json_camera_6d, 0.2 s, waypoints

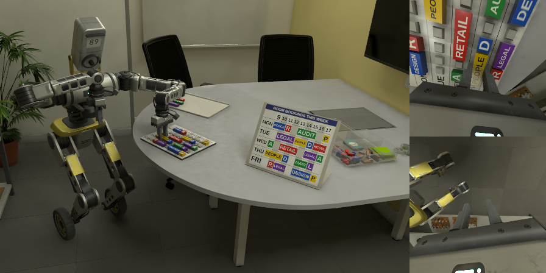R -491 -76 1766, -3 90 44, 48 40 -78, 35. L -218 1 1957, -4 90 43, -67 30 -68, 23. Base. Camera 896, 4 -90 -44
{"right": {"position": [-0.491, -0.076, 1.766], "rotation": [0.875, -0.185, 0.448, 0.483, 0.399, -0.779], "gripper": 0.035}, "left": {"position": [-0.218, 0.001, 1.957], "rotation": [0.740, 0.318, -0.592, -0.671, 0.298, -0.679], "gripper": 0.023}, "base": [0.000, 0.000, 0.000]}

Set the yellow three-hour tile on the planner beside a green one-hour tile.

{"right": {"position": [-0.490, -0.076, 1.766], "rotation": [0.879, -0.180, 0.442, 0.476, 0.403, -0.782], "gripper": 0.035}, "left": {"position": [-0.218, 0.005, 1.959], "rotation": [0.741, 0.321, -0.589, -0.670, 0.301, -0.679], "gripper": 0.000}, "base": [0.000, 0.000, 0.000]}
